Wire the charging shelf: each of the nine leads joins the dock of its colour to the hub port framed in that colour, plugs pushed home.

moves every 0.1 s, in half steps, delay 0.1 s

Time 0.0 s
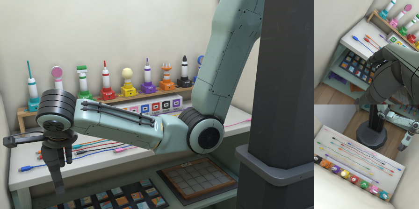C520 R430607406500600500461500592115t519487648i527625649m505626650r484626645e524575407

hold
Rt508504502i500504499m500501500
Rt544531501i502518492m500511498r500505499
Rt569567484i505534480m500527495r498514495
Rt560596460i506539471m500541486r496535482
Rt513602444i505528476m501543476r495535480
Rt480574456i503515486m501523484r496528479
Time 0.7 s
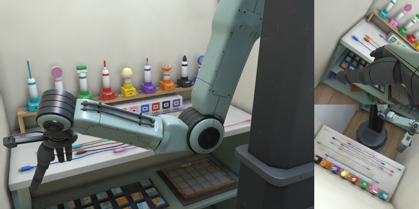C520 R431607406500600500462500592096t579532642i531650637m505646647r483636642e524575407

Rt477535479m501512489r498511490
Rt487509497i499501499
Rt496490509i491470523m499473517r500486511
Rt491474515i488431535m499415522r503436524
Rt479458512i491403525m501382482r507391496
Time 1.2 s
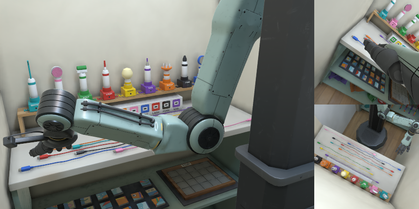C520 R430607406500600500462500592031t572619594i531663626m506674631r478667623e524575407

Rt464449499i497424508m503409448r508400449
Rt466457491r504447439
Rt479476492i501487497
Rt489490496m500497492
Rt497497498i501494498m500499494r500500496
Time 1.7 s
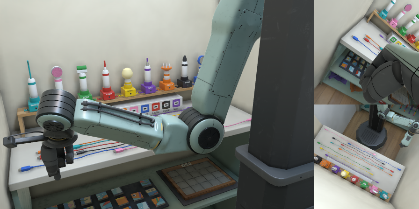C520 R431607406500600500461500592000t535559601i522566651m508553597r486548586e524575407

R500504500t498497499i501495499m500500495
R500514500i501495499e500514500
R500528500e500532500
R500542500i500499500e500542500
R500550500e503542500
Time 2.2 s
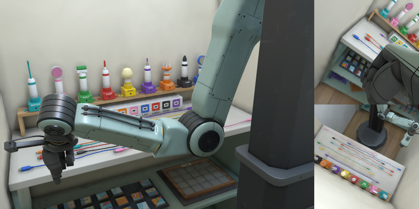C520 R431611406500600500461500592000t528553597i523558649m508552590r486548580e524579407

R500548500e503540500
R500542500e501540502
R500538500e500540500
R501540502e500540500
R500538500e500540500
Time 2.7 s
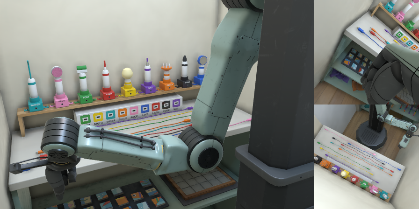C520 R430623406500600500461500592000t528553597i523557649m508552590r486548580e524590408

R500538500e500540500
R500538500e500540500
R500538500e500540500
R500532500e499540498
R500520500e497534500
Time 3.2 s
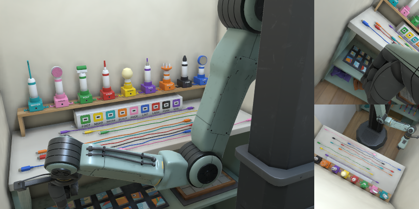C520 R430635406500600500461500592000t528553597i523557649m508552590r486548580e524601408

hold
hold
hold
hold
R498498517499500498500
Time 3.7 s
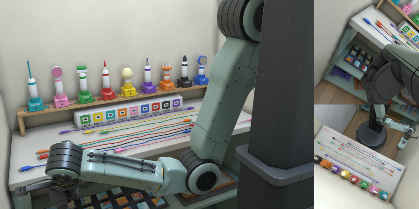C520 R430637406500600500461500592000t528553597i523557649m508552590r486548580e524606407

R494492538496502495500
R489482559492502496500
R488474573488502497500
R487468585485504497500
R487464595482504499500
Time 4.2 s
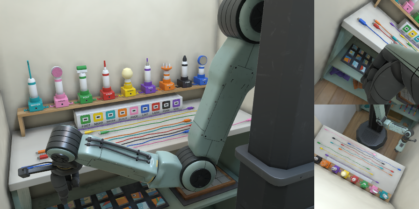C520 R428634418503600494463507593000t528553597i523557649m508552590r486548580e521605411

R489468601481504502500
R494472603481504502500
R499476604481506502500
R502480604482506503500
R508484605482506503500
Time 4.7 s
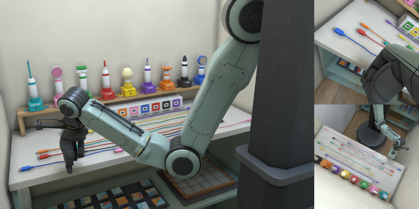C520 R426625445502597475467524591000t528553597i523557649m508552590r486548580e515603423

R512486604484508505500
R518488602486508505500
R522488601488506507500
R529488601489504509500
R535490599490504507500
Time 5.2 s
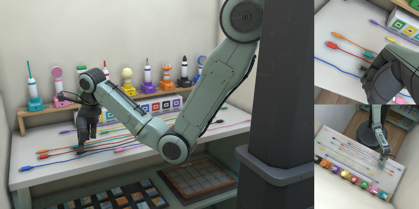C520 R429621471496592461470536588000t528553597i523557649m508552590r486548580e512600437

R539492596493504508500
R543492596495504509500
R549494591496504511500
R553494588499502511500
R559494586500502510500
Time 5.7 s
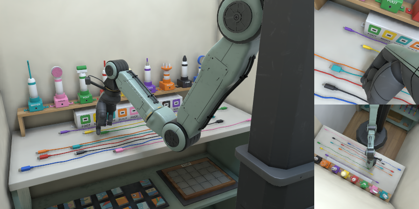C520 R441619500486587453470542586000t528553597i523557649m508552590r486548580e517598450

R562496584503502510500
R564498580504500512500
R567498577506500511500
R572496574510500510500
R575498571513500510500
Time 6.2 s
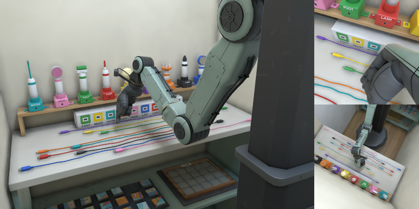C520 R456617521477586454466537586000t528553597i523557649m508552590r486548580e526598459

R575498568514500509500
R577498567515500506500
R579496563518500504500
R581496559521500504500
R582496558522500503500
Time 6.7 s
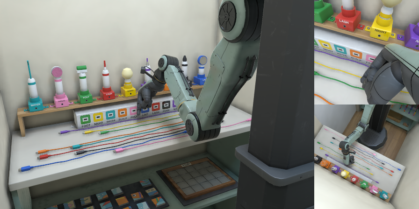C520 R479617543470589467463521590000t528553597i523557649m508552590r486548580e536598463

R583494555526500501500
R584492554527500499500
R585492551528500497500
R585492548528500494500
R585492548530500492500
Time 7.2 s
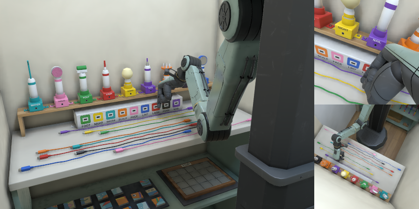C520 R502615560469595489462499593000t528553597i523557649m508552590r486548580e546599463

R583492549531500491500
R583494549531500488500
R583496549531502488500
R579498548527502489500
R570500542524502492500
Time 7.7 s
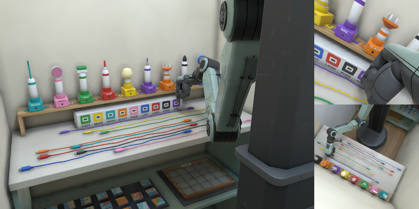C520 R527613575478596517461475589000t528553597i523557649m508552590r486548580e553600462

R558502536520504493500
R543504527515504493500
R530502520512502496500
R516502511
hold
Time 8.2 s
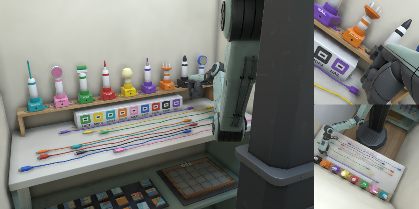C520 R542613585484593533461463584000t528553597i523557649m508552590r486548580e557600462

hold
hold
R488518517507502502500
R478534530512502506500
R478540524512500506500
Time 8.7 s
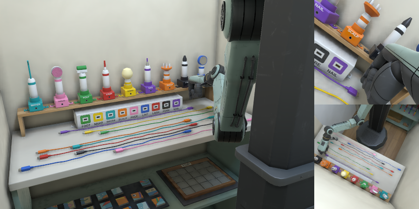C520 R541616588484592537462460583000t528553597i523557649m508552590r486548580e557600462

R488538514511500504500
R492536509508500504500
R492530509
R495524506
R500520503
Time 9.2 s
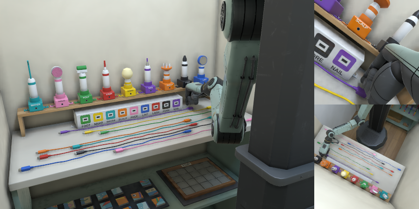C520 R537625592480588543463453580000t528553597i523557649m508552590r486548580e556600461

R500516500
R500510497
R505504491
R509500486
R512500483
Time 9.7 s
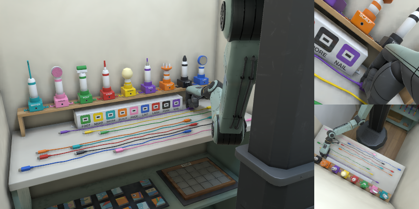C520 R538628591481588543463453580000t528553597i523557649m508552590r486548580e556601460

R511500484
R505500491
hold
R500500500
hold
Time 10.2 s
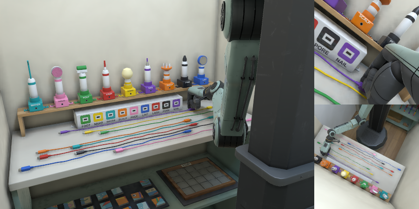C520 R540628588480588543463453580000t528553597i523557649m508552590r486548580e556602457

R500498500
R500482500
R498466497
R495454481491500504500
R488452461482500509500
R469462446475498507500
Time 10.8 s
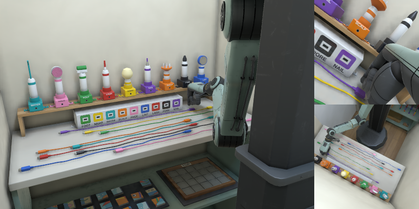C520 R539622586479589540464455582000t528553597i523557649m508552590r486548580e556602457

R444478437470494503500
R422488444470492498500
R409492454474492492500
R404492460477494490500
R404494463481496489500
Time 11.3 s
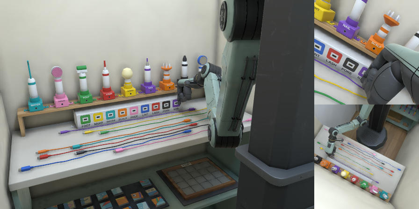C520 R525616572477595519462473588000t528553597i523557649m508552590r486548580e552602457

R402494461486496488500
R404494460490498487500
R404496460494500489500
R404498460496502491500
R407498458500504493500
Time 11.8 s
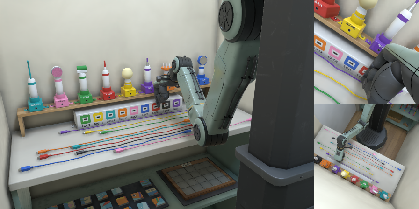C520 R496615559489599505458491590000t528553597i523557649m508552590r486548580e540601458

R408498455501504494500
R408500452505504496500
R409500451509502498500
R411500450510502500500
R411500447513502500500
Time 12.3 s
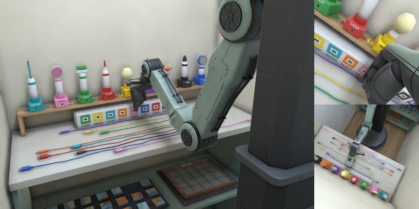C520 R473615548494600507461491591000t528553597i523557649m508552590r486548580e530601452

R415502445514502502500
R416500443516500505500
R418498442518498507500
R423498443517498509500
R434500450514496509500
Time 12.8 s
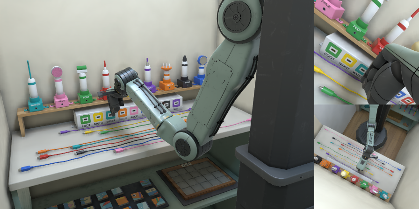C520 R447614532492597523462476589000t528553597i523557649m508552590r486548580e524603442

R446498456513494507500
R459498466510496507500
R472500476508496507500
R486502488
hold
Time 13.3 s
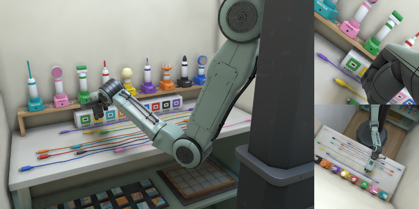C520 R432614522485593534461463584000t528553597i523557649m508552590r486548580e524604436

R501500502500500500500
hold
R500502500
R498514507
R494528515
R495532516
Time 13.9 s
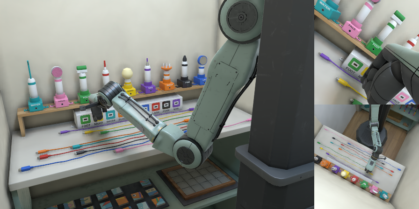C520 R432615522485593534461463584000t528553597i523557649m508552590r486548580e524605435

R496532511
R498530504
R500526500
R500524500
R500520500
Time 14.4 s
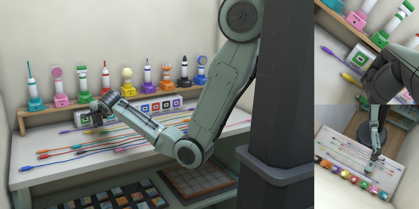C520 R431624524484593534461463584000t528553597i523557649m508552590r486548580e525605435

R501514502500502500500
R500508500
R490504493
R482502486
R473500481
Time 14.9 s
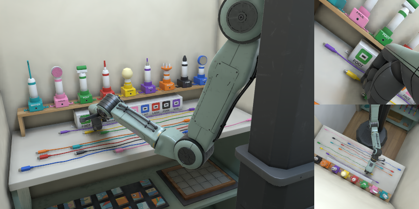C520 R429627523485593534462463584000t528553597i523557649m508552590r486548580e525605435

R469500476
R468500474
R469500476
R471500479
R476500485
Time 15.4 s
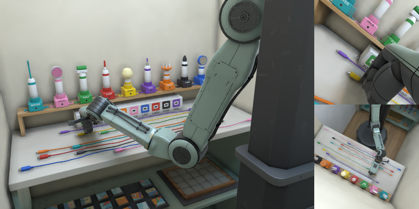C520 R422627518485593534462463584000t528553597i523557649m508552590r486548580e520604434

R487500493i499501500
hold
hold
R507482500i499502501
R513462500
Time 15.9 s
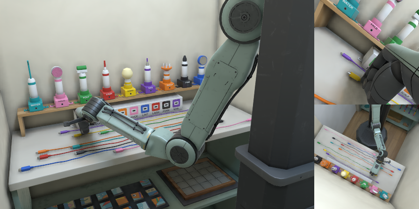C520 R418627516485593534462463584000t528552597i523557649m508552590r486548580e518603434

R527448509495502496500i500501500
R544442522488506491500
R562446535482508486500
R578458546475508484500
R587468551472506484500
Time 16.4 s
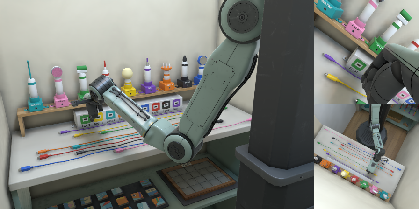C520 R431613521492597525463474589000t528553597i523558649m508552590r486548580e517602438

R595474551472504484500
R597482547476500488500
R598486543480498493500
R601490536485496497500
R597492531490494500500
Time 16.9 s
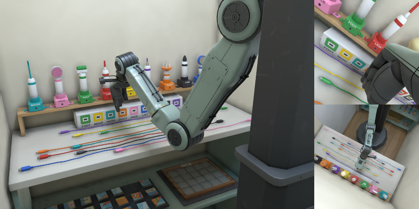C520 R455608531502600504463497593000t528553597i523558649m508552590r486548580e519599451

R587496524496496501500
R573498517498496501500
R555498513
R539498508501498502500
R519500505
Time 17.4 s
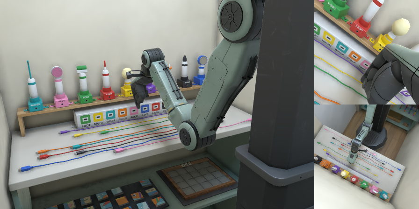C520 R478607538501600500458501591000t528553597i523558649m508552590r486548580e529601454

R506500501
hold
hold
Ri500498500
Rt499500508i499508502
Rt497492532i497530505
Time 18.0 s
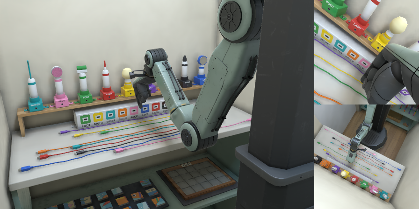C520 R479607538500600500458500591000t528553597i523558649m508552590r486548580e531601453

Rt494465550i496553503
Rt493439540i498553498
Rt496447519i500532496
Rt499472502i501514497
Rt500489498i500510497
